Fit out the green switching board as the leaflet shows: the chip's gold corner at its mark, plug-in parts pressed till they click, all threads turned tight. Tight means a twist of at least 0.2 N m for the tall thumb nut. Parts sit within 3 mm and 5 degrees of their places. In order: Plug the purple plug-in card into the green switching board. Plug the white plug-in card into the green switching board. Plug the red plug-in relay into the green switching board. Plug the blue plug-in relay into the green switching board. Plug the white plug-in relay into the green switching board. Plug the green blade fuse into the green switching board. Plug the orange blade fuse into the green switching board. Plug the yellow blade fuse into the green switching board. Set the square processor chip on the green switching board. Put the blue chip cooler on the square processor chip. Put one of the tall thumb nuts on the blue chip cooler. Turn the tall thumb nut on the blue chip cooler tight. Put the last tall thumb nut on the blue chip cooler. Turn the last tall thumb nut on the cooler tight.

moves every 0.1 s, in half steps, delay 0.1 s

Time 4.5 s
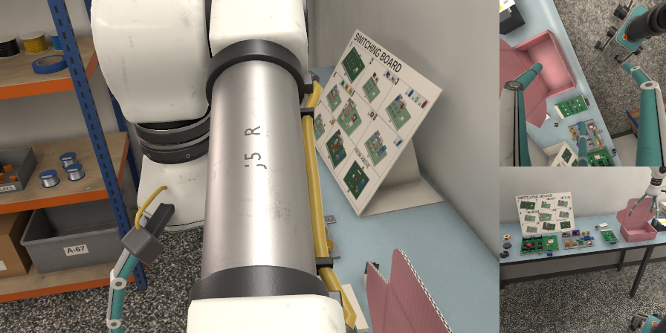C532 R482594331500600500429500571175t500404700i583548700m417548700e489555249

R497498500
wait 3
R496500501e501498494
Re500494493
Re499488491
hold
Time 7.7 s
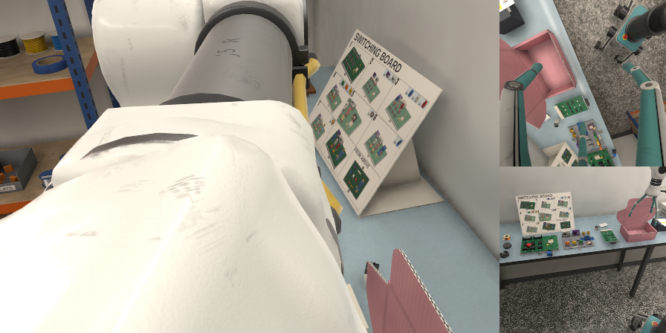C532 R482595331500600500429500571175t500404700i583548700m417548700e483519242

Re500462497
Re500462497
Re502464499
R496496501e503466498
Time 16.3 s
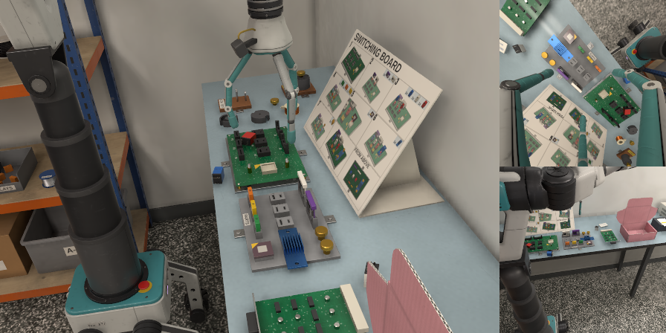C532 R503602451499600500454500589131t500429700i562536700m438536700e446501389

R541544474500414497500t500511500i490495500m510495500e513526508
R538546474499414498500t500511500i490495500m510495500e515524511
R534548476499414498500t500511500i490494500m510494500
R531552478499416498500t500511500i490494500m510494500
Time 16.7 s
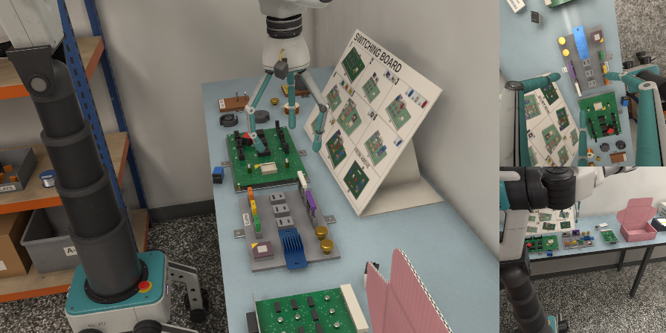C532 R510610446500600500418499557101t500444700i549529700m451529700e448505390

R527554483502418499500t500512500i490494500m510494500
R522558487502426499500t500512500i490494500m510494500
R516562489499436498500t500512500i489494500m511494500
R510564493499448498500t500512500i489494500m511494500
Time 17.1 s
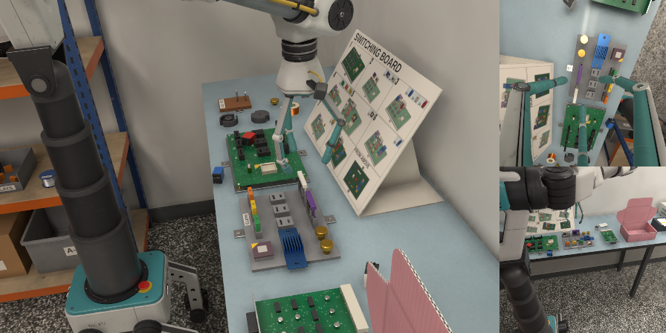C532 R515619442499600501401499514070t500460700i536521700m464521700e451510393

R505562497499462498500t500513500i489494500m511494500
R502556499500476497500t500505499i494496499m506496499
R498546501500486497500t500520494i475486492m525485492
R498534501t500502500i497498500m503498500
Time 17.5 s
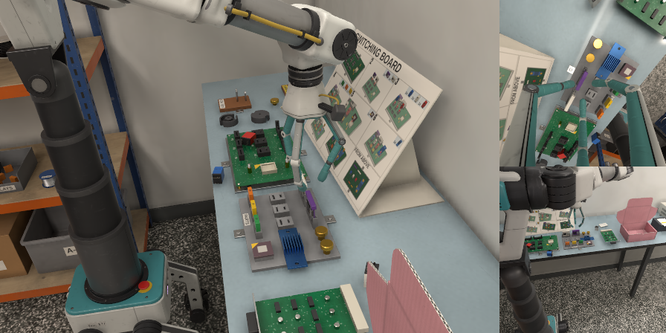C532 R517630441500600500401500490040t500475700i523514700m477514700e453515395

R497522502t500510498i488493497m512493497
Rt500492503i510505504m490506504
R498502504500500500500i507504502
hold
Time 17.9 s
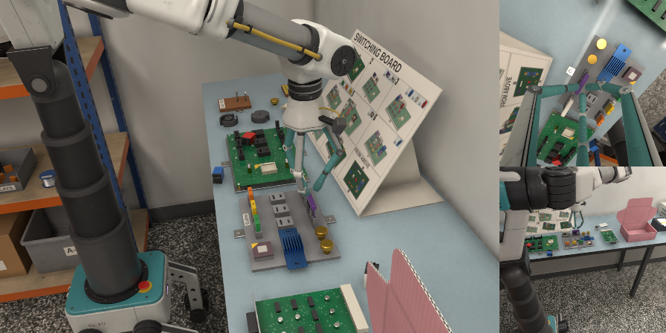C532 R517635441500600500401501486023t500481699i515508698m485509698e454518396

hold
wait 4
R497494502
R495494503
hold
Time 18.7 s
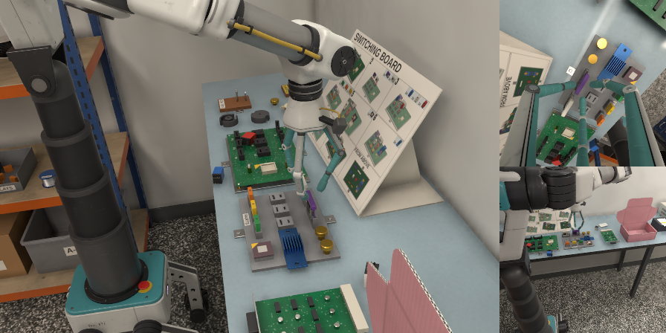C532 R517635441500600500401500487033t500477700i520511699m480512700e454518396

hold
hold
R497504500
R497510500
R497518500e509508509
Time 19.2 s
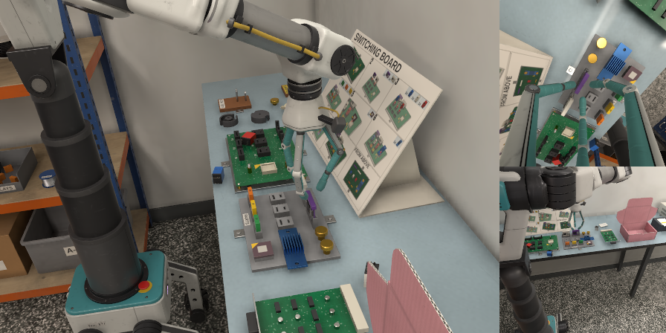C532 R517635442500600500401500487033t500477700i520511699m480512700e454518396

R498522501
R498524501
R498520501t500503500i498499500m503498500
R497514500t500505500i496498500m505497500
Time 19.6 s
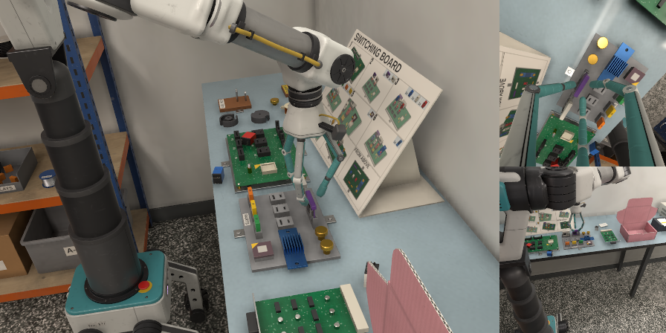C532 R517639441500600500401500487033t500477700i520511699m480512700e455519397

R497510502t500505500i496498500m505497500
R497504502t500505500i496498500m505497500
Rt500505500i496498500m505497500
Rt500505500i496498500m505497500
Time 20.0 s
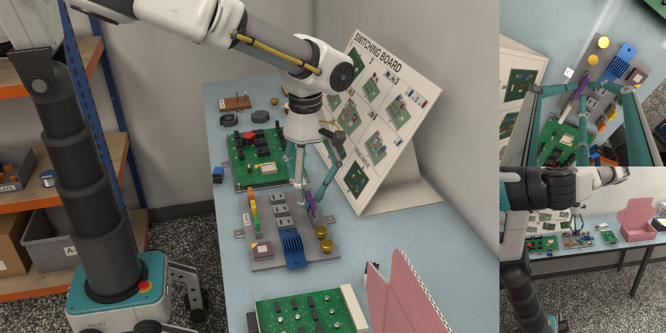C532 R517641441500600500401500487021t500483700i515509699m486508700e455520397

Rt500505500i496498500m505497500
Rt500500499i496498500m501499499
Rt500500499i496497500
Ri496497500
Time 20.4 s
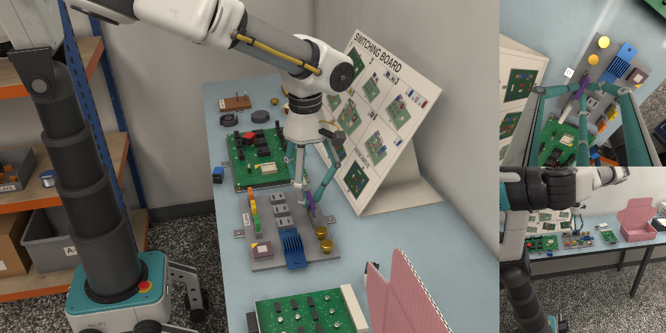C532 R517641441500600500401500487014t500486700i511507700m489507700e455520397

Ri496497500
Ri495496500
Rt500501500i495496499
Ri498498499
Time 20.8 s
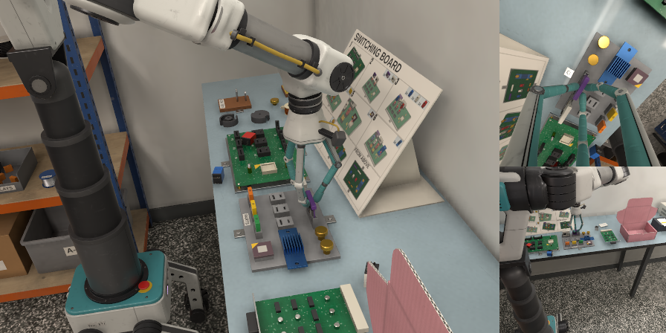C532 R517641441500600500401500487012t500485700i508505700m489506699e455520397

Rt500508497i491494495m508495497
Rt500514495i484490492m516491494
Rt500517493i480487489m519489491
Ri482486491m515490493
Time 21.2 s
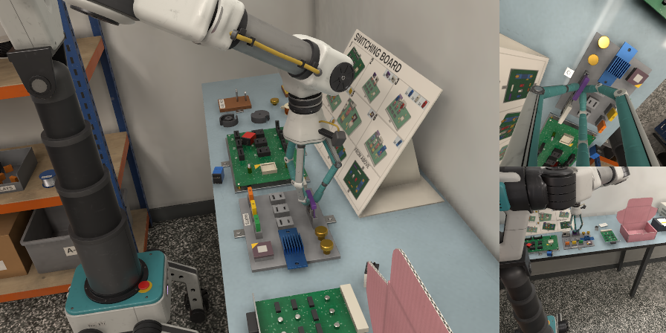C532 R517641441500600500401500487006t500486699i504505699m493505698e455520397

Rt500516494i483486491m514489493
hold
Rt500516495
hold
hold
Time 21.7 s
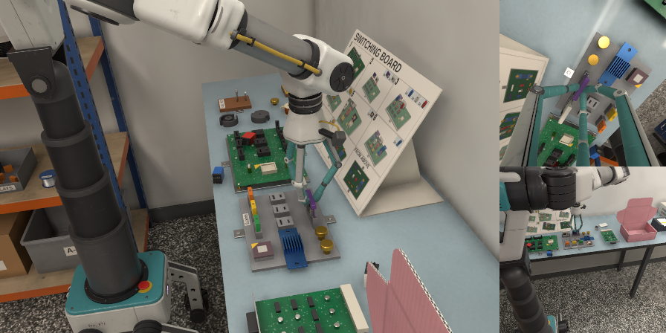C532 R517641441500600500401500486004t500487698i503504698m494504698e455520397

R498482501
R498466501i484485491m514489493
R498450501
R495442503
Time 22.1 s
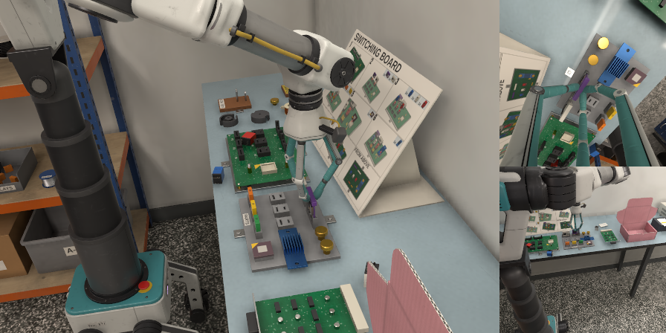C532 R517638441500600500401500486004t500486699i503504698m494504698e455519397

R496436512
R494436526i486485492m514489493
R491442560
R485454591
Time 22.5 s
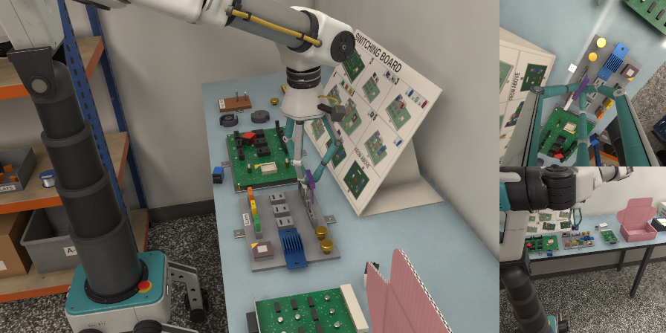C532 R517629443501600501401501487004t500486699i503504698m494504698e453515395

R481468620e543486548
R479482634e550488561
R479490641
R477494642i486484492m513489493
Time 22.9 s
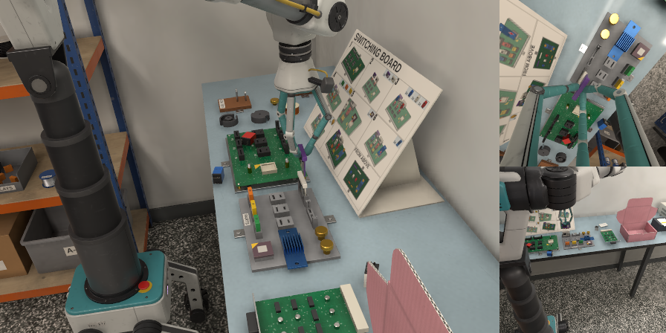C532 R514624462500600500401500487004t500486699i503504698m494504698e459512402

R477496642
R476498644
R476498644e549504595
R476498644t500517494i487484492m513489494
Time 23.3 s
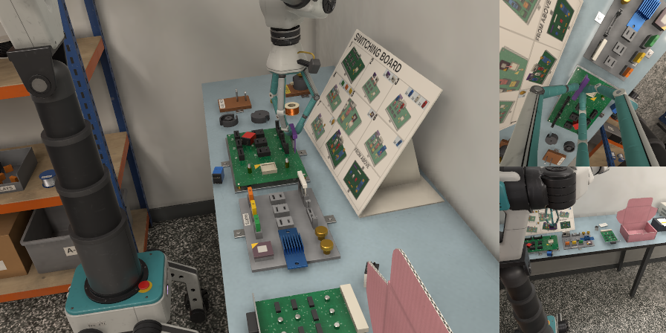C532 R511624485500600500401500487004t500486699i503503698m494503697e468512416

R477498642
R477498642
R477498642
R480498639
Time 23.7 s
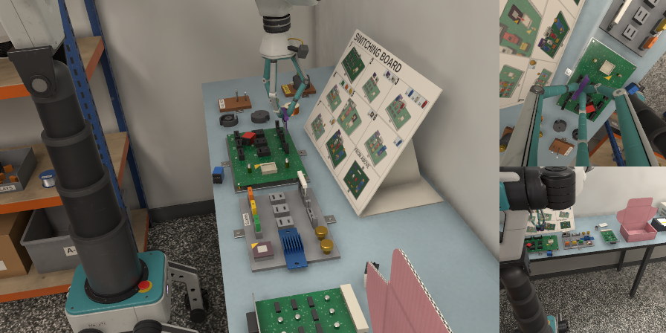C532 R508624509500600500401500487004t500486699i503503698m494503698e475512433

R479504624
R483512605i488483492m512489494
R487522572
R493530542
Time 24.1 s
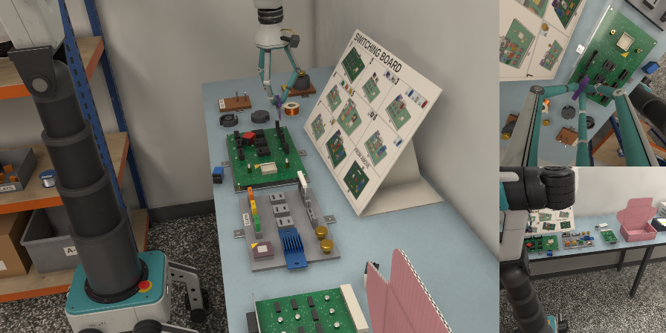C532 R505625529500600500401500487004t500485699i503503698m494503698e479515450

R495534518
R496532505
R498526501e499514506
R497520502e499512506
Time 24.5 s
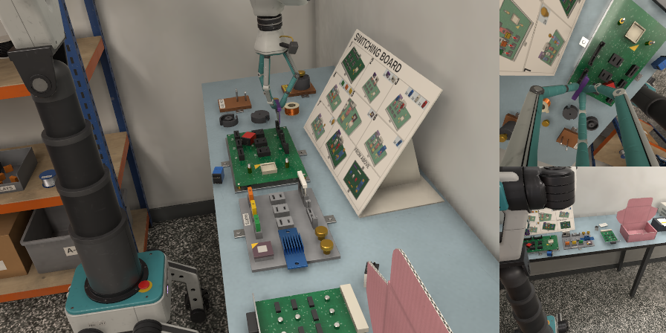C532 R505631532500600500401500487004t500485699i503503698m494503698e479519456

Re500504507
R497504502t500518493i489483492m511490494
hold
hold
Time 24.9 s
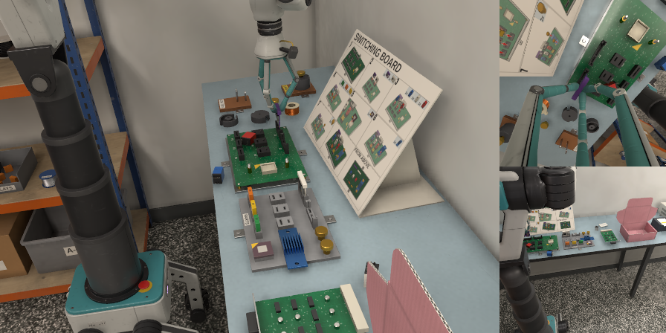C532 R505633532500600500401500487004t500485699i503502698m494503698e479520457

hold
hold
R497500502493498497500m510490495
R495504503488498496500
R495506506484498494500
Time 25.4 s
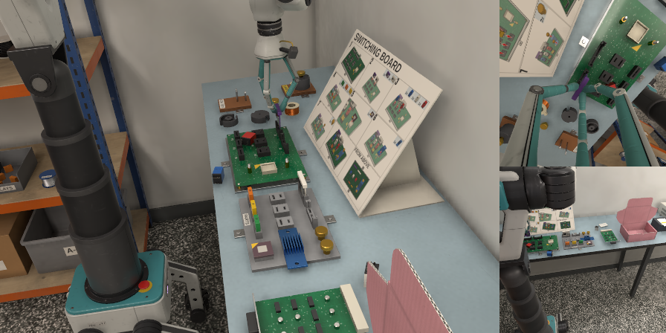C532 R505633532501600499401501486004t500485699i503502698m494502698e479520457

R496506508484498494500
R496506505488498496500
R497506502
R498506504
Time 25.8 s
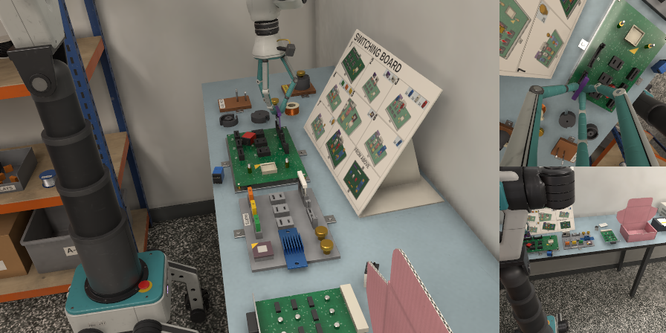C532 R504635532503600491401502485004t500485699i503502698m494502698e479519464

R497504507
R498504504506500501500
R499504498511500502500i489483493m509489495
R499504491516500501500
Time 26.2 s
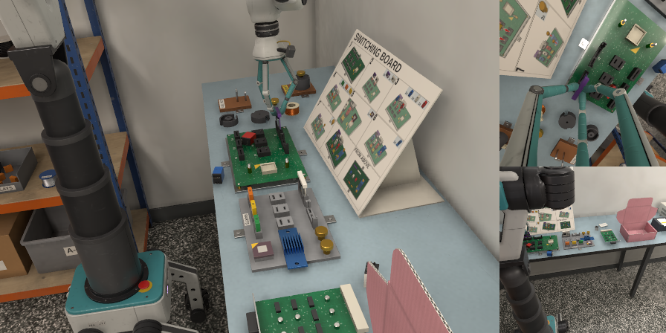C532 R504636533503600491401502485004t500485699i503502698m494502698e479520465

R499504488517500500500
R499502491513500501500
hold
hold
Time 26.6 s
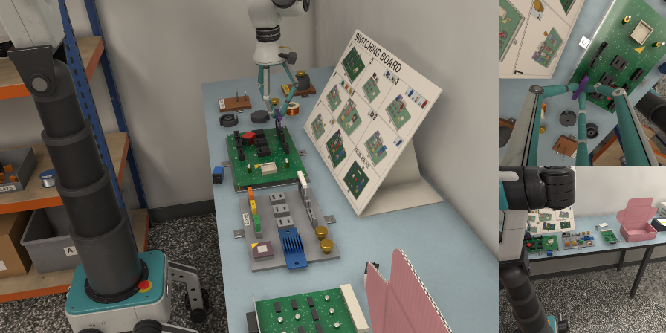C532 R504637531502600500401502485004t500485699i503502699m494502698e479521457

hold
R498502501t500526490i485481490m514486492
R498508501t500537483i471473480m528479483
R498512501t500542479i465470474m533476478
R498514501m533475478
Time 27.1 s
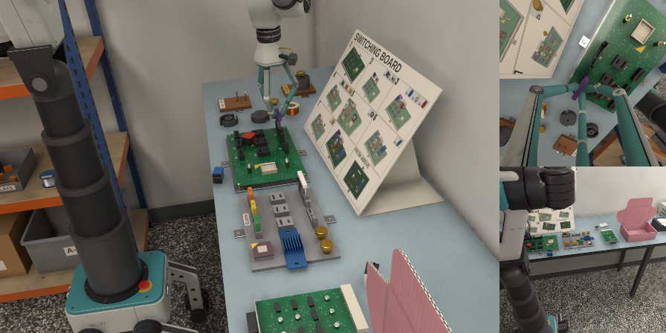C532 R505637531502600500401502485003t500486698i503502698m494502697e479522457

R498514501t500538482
R498518501i466469474
R500522500
R500524500
